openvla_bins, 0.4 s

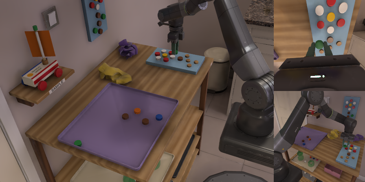R 208 -220 1583, 6 80 60, 45 -56 70, 29. Base. Camera 1750, -6 -79 -61

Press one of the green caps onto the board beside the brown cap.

178 106 167 128 128 128 45 128 128 128
